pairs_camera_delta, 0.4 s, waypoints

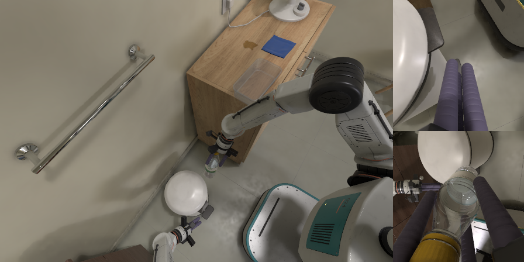R 85 148 960, -29 70 65, -4 -69 73, 63. L 9 493 1053, 65 -10 76, 64 60 -47, 9. Camera 1498, -8 -43 -90

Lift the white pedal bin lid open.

R: position x=+0 y=+0 z=+0 rotation rx=-0.1 ry=-0.1 rz=+0.1 grip=-10 | L: position x=+17 y=-21 z=+25 rotation rx=+0.1 ry=+0.8 rz=-0.3 grip=-9
